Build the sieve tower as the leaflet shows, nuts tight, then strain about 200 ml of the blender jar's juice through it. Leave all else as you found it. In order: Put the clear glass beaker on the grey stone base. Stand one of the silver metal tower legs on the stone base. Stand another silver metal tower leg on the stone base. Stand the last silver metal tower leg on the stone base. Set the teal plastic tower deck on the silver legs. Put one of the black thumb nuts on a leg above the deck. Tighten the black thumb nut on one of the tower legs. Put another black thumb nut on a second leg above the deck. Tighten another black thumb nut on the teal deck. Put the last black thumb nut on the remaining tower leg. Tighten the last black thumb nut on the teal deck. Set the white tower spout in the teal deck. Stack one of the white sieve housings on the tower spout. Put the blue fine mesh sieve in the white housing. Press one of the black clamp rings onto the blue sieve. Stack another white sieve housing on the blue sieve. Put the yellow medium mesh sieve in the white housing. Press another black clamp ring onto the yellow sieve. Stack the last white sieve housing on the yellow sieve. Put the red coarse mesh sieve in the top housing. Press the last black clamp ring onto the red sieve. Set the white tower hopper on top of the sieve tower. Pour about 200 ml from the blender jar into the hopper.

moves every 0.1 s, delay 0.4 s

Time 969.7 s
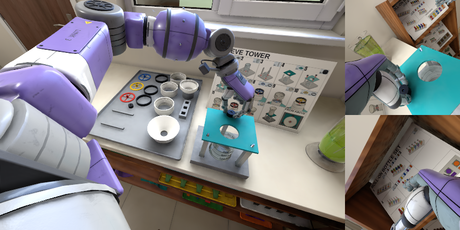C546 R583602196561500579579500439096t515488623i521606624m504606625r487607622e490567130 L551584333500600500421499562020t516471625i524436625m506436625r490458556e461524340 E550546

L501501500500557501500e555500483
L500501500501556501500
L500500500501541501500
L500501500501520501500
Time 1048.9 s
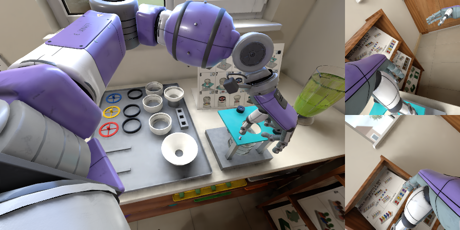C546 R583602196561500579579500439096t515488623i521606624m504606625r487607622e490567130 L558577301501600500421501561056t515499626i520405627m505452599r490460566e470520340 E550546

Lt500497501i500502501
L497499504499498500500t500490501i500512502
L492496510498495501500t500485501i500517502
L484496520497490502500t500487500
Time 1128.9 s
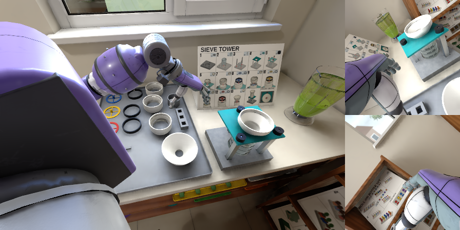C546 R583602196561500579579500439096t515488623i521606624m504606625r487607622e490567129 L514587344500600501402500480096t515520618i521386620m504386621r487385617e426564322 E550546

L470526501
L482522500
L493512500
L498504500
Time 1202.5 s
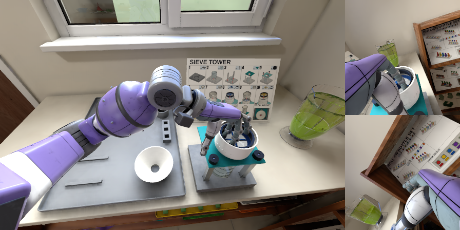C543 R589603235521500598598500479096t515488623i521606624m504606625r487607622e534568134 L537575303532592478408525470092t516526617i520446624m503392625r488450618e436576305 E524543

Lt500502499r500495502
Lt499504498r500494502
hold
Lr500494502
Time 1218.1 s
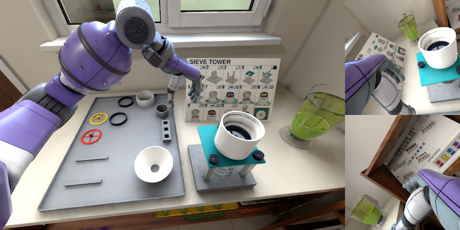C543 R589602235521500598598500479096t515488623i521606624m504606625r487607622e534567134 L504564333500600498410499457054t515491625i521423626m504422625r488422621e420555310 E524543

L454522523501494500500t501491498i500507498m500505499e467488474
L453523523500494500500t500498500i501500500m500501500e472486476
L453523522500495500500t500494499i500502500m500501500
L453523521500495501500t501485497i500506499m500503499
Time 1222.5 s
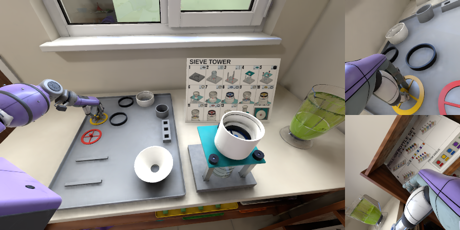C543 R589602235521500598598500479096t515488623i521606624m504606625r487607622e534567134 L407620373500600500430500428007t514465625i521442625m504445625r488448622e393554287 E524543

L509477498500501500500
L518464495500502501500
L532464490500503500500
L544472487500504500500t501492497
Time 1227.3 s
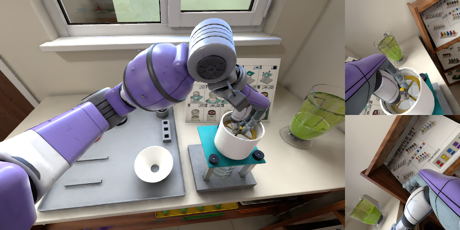C543 R589602235521500598598500479096t515488623i521606624m504606625r487607622e534567134 L543566306505600499404505472004t514463624i521444626m504444625r488449622e456559316 E524543

Lt500501500i500498500m500498500r500498500
Lt500502500i500497500m500497500r500497500
Lt500503500i500497500m500497500r500496500
Lt501510500i500491500m500492500r500492499
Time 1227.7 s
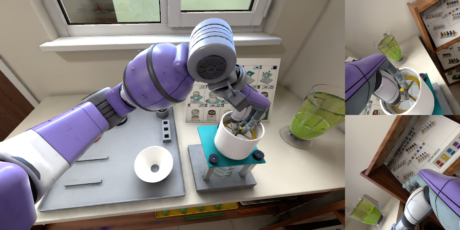C543 R589602235521500598598500479096t515488623i521606624m504606625r487607622e534567134 L543566306505600499404505472005t514464625i522444626m503444625r488449622e456559316 E524543

Lt501512500i500491500m500492500r500487500
Lt501512500r500488500
Lt501509500
Lt501506500r500495501
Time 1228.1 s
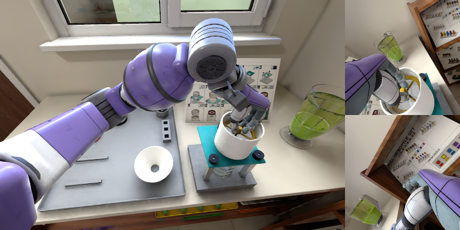C543 R589602235521500598598500479096t515488623i521606624m504606625r487607622e534567134 L543566306505600499404505472013t514467624i522439626m503439625r488444621e456559316 E524543

hold
L500489500t501502500
L500467500t500502500i499501499e508477507
L500463500t500494500i499503499m501501500r499500500
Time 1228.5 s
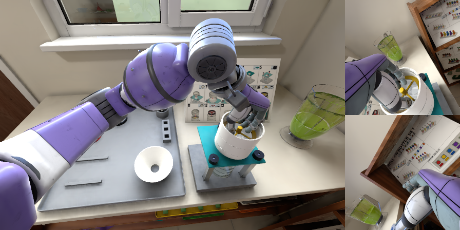C543 R589602235521500598598500479096t515488623i521606624m504606625r487607622e534567134 L543566306505600499404504472029t515477624i522433626m503433625r488434621e456559316 E524543

L500479500t500488498i499505498m501502499
Lt500499500i500499500m500499500
Lt500502501i500498501m500499500
L500500500t500499500i500500501m500501500
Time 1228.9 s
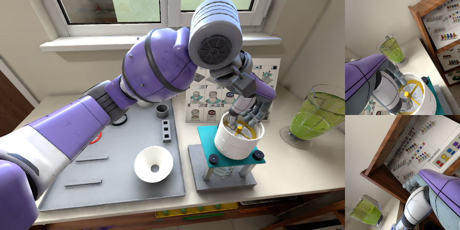C543 R589602235521500598598500479096t515488623i521606624m504606625r487607622e534568134 L543558306505600499404505473031t516479624i521433625m503433625r488431622e457555317 E524543

L496498502t500503500i500496500m500497500r501497500
L489494506t500503500m500496500
L477493513499500500500
L463496520
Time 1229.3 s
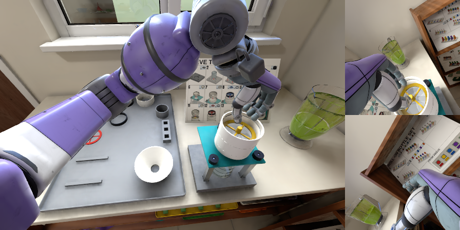C543 R589603235521500598598500479096t515488623i521606624m504606625r487607622e534568134 L543555306505600499404505472027t515475624i521434625m504433625r487432622e459552318 E524543

L455504523499500499500
L454512523
L455519524499500500500
L456522523498501500500
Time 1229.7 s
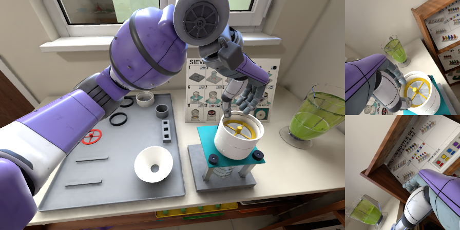C543 R589603235521500598598500479096t515488623i521606624m504606625r487607622e534568134 L536553310505600498404504472032t515477624i521430625m504430625r488429622e454551319 E524543

L457524522
L458525523499500500500
L457525523
L458524522499500500500
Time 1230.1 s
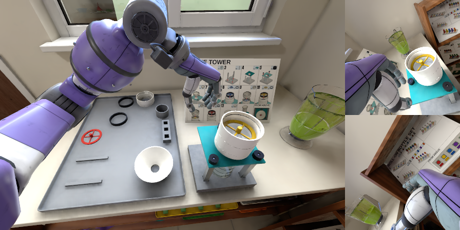C543 R589603235521500598598500479096t515488623i521606624m504606625r487607622e534568134 L517559320506600497404505473032t515477624i521430625m504429625r488429622e433556315 E524543

L458524522
L458525522499500500500
L457525522
L457525523499500500500
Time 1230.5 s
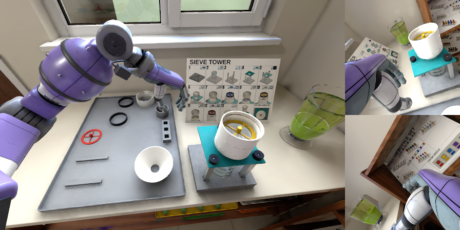C543 R589603235521500598598500479096t515488623i521606624m504606625r487607622e535568134 L498569330507600495404505473032t515477624i521430625m504429625r488429622e413558304 E524543

L458524522499500500500
L458524522
L458524522499500500500
L457525523
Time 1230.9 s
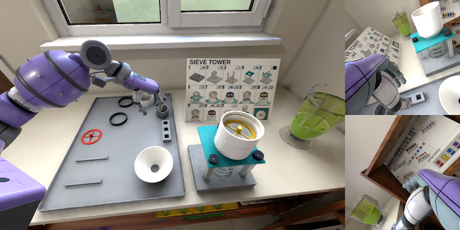C543 R589603235521500598598500479096t515488623i521606624m504606625r487607622e535568134 L480580339507600493404505473032t515477624i521430625m504429625r488429622e400556294 E524543

L457525523499500500500
L457525522499500501500
L458524522499500501500e506505505
L457525523
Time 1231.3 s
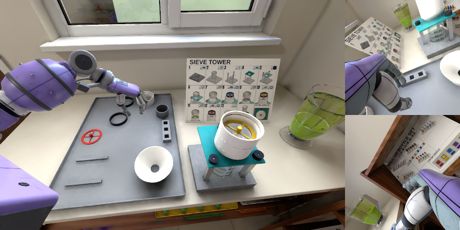C543 R589603235521500598598500479096t515488623i521606624m504606625r487607622e534568134 L462590349508599492404506473032t515477624i521430625m504429625r488429622e394554289 E524543

L458524523499500500500
L458524522
L466523518
L478522512500500501500
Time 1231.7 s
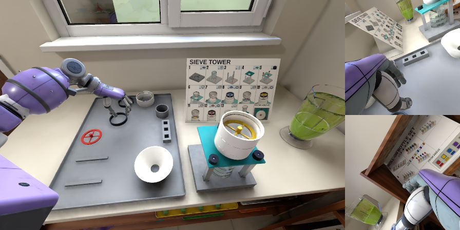C543 R589602235521500598598500479096t515488623i521606624m504606625r487607622e534567134 L441602360508599490404505473032t515477624i521430625m504429625r488429622e397557290 E524543

L489516506
L496508503
hold
hold
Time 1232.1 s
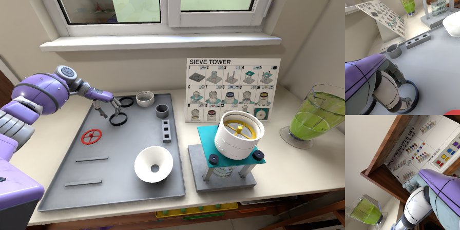C543 R589602235521500598598500479096t515488623i521606624m504606625r487607622e534567134 L427611367509599489404506473032t515477624i521430625m504429625r488429622e404560296 E524543

hold
Lt500519501i501508501m500487501r499510500
Lt501523502m500484503
Lt502528500i500508501m500484502r500510500
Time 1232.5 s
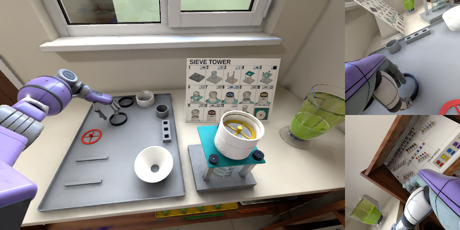C543 R589602235521500598598500479096t515488623i521606624m504606625r487607622e534567134 L425614368509599489404505473032t515477624i521430625m504429625r488429622e407560299 E524543

Lt502526495i500508499m500485499r500506499
Lt500526491m500487498
Lt499518492m500490498
hold
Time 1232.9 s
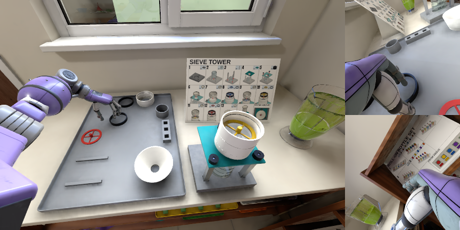C543 R589602235521500598598500479096t515488623i521606624m504606625r487607622e534567134 L425614368508599489404505473055t516496626i522437626m504416627r487438622e407560299 E524543

hold
hold
L499509498t501498502
L498518497t501497502
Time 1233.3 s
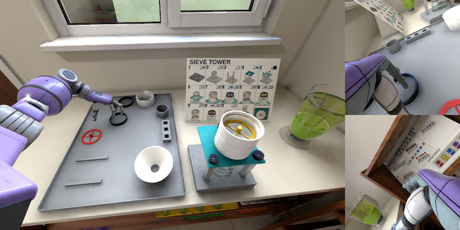C543 R589602235521500598598500479096t515488623i521606624m504606625r487607622e534567134 L425614368508599489404505473087t516524618i521443625m504401625r487442621e407560299 E524543

L499518498499499500500t500499501
L500513499t499503498
L500508500
hold
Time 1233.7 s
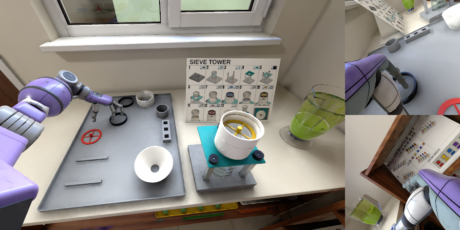C543 R589602235521500598598500479096t515488623i521606624m504606625r487607622e534567134 L425617368508599489404505473087t517524618i521443625m504400625r487442621e407561299 E524543

L500501500t500500501
Lt500498501
Li499506498m500495500r501505498
Lt500504498m500494499
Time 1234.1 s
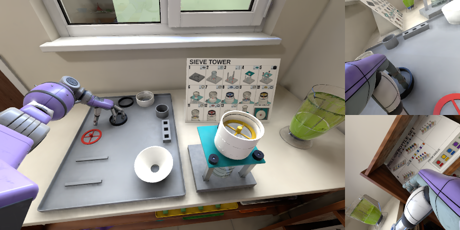C543 R589602235521500598598500479096t515488623i521606624m504606625r487607622e534567134 L425621367509599488404505472089t516526617i521443625m504400625r487443621e409563300 E524543

Lt500502499i499506498m500494499
Li500504498m501494499r500502499
Lm500494499
Li500502499m500494499
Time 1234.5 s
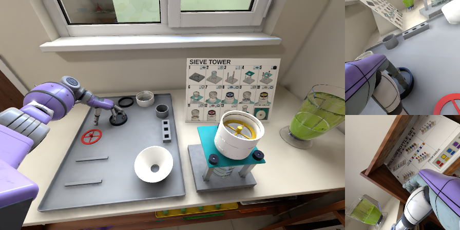C543 R589602235521500598598500479096t515488623i521606624m504606625r487607622e534567134 L425621367509599488404505472086t516523618i521446624m504398625r488445620e409563300 E524543

Li500504498m499494498
Li500505497m499494498
Lm498494498r500501499
Li499505497r500502499
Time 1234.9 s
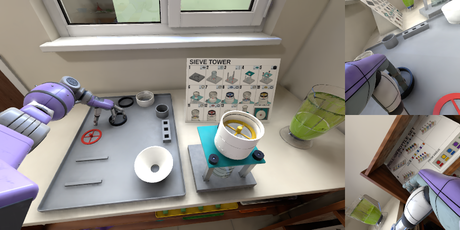C543 R589602235521500598598500479096t515488623i521606624m504606625r487607622e534567134 L425622367509599488404505472089t516525617i521450622m505392624r488448619e409563300 E524543

Li499505498r500503499
Lr501503499
Lr501503498
hold
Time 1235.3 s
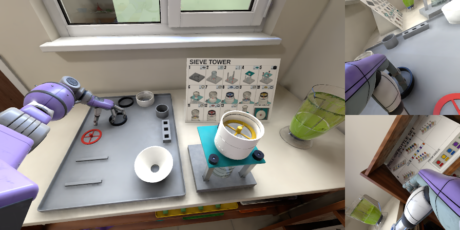C543 R589602235521500598598500479096t515488623i521606624m504606625r487607622e534567134 L425622367509599488404505472089t516525617i521451622m504391624r488449618e409563300 E524543

L500497500m500494499
L500491500m501494499r500503499
L500477500m502494499r500503499
L502464499
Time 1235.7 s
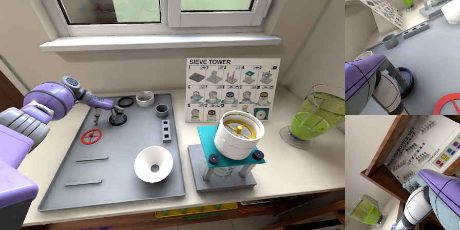C543 R589602235521500598598500479096t515488623i521606624m504606625r487607622e534567134 L425622367509599488404505472089t516525617i520451622m503392624r488450617e409563300 E524543

L513461495500501500500
L526463491e482490488
L538468487500502499500m499494498e484492488
L545472485500502498500m498494498e489494491
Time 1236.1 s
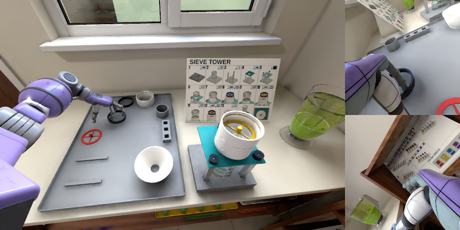C543 R589602235521500598598500479096t515488623i521606624m504606625r487607622e534567134 L425615367508599488404505472088t516525617i520452621m505392624r488451617e407561299 E524543

L547474483500502498500m497494498
L545474483500502499500r500502499
L546474481500502499500
L545475481500502498500m500494499
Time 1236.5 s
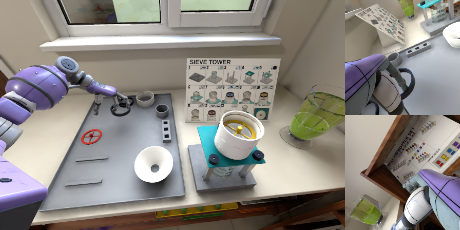C543 R589602235521500598598500479096t515488623i521606624m504606625r487607622e534567134 L437600363508599488404505474088t516525617i520453621m505392624r488451617e400557294 E524543

L544475480500502498500m502494499
L545474479m503494499
L545474478500502499500m503494499
L544474478
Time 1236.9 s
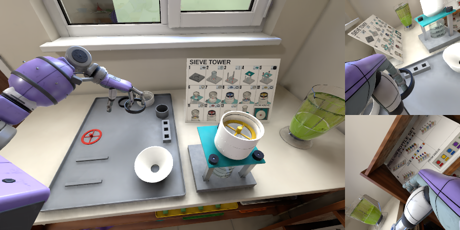C543 R589603235521500598598500479096t515488623i521606624m504606625r487607622e534568134 L459588354509599488403506477088t516525617i520453621m503392624r488451617e399556293 E524543

L543474477500502498500
L542475475500502498500m499494498
L542475475500502499500i500502499m497494498
L543473474500502499500
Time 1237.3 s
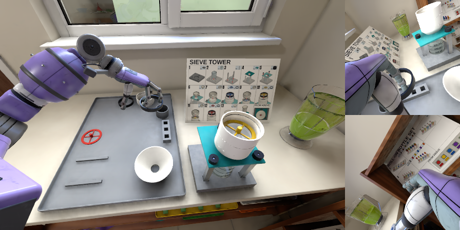C543 R589603235521500598598500479096t515488623i521606624m504606625r487607622e534568134 L476578346509599488402507480087t516525617i520453621m506392624r488451617e402557296 E524543

L541474474500502499500m496494498
L540475473500502499500m498494499
L539475472500502499500r500501499
L539476471500502499500m502494499e533490518
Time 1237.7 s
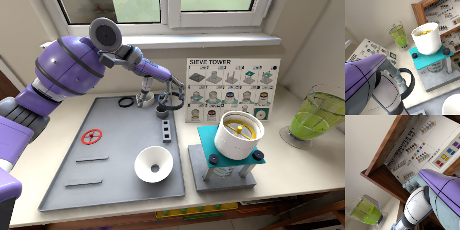C543 R589603235521500598598500479096t515488623i521606624m504606625r487607622e534568134 L495567335510599489402508482088t516525617i520453621m504392623r488451617e411558303 E524543

L541482468499502499500m503494499
L542490466500502499500m503494499
L542496465500503498500m503494499
L540500466
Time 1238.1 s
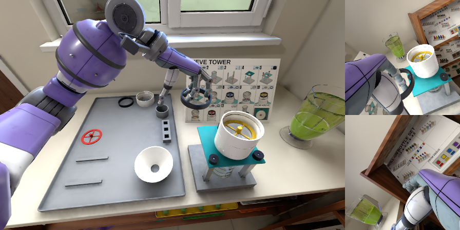C543 R589603235521500598598500479096t515488623i521606624m504606625r487607622e534568134 L512556323511599488402509485088t516525617i521452621m502392624r488451617e424556311 E524543

L528510475m500494499
L515517485500501499500m498494499
L505514495m497494499
Lm496494499
